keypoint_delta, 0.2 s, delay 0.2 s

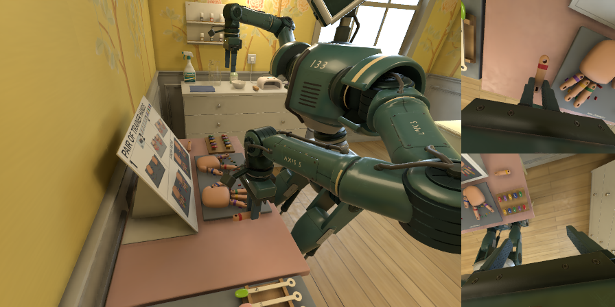R 5 155 1051, 0 100 0, -22 0 98, 110. L 77 421 423, 0 100 -1, -32 1 95, 16. Base. Camera 488, 2 50 87, 100 -4 0

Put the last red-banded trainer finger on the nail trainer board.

R500500500 L489500609505500484497500516
